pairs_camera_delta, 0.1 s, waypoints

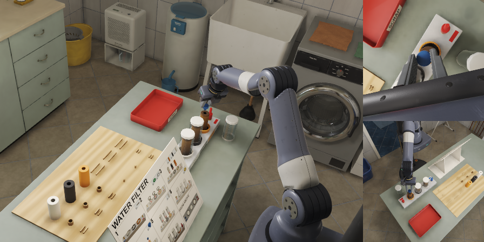R 104 -73 1711, -25 46 85, 92 -17 36, 26. Base. Camera 1198, 10 -76 -64

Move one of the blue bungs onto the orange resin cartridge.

position x=-44 y=+2 z=-44 rotation rx=-0.1 ry=-3.4 rz=-3.5 grip=-26 | base forward=+0 left=+0 turn_left=+0.0
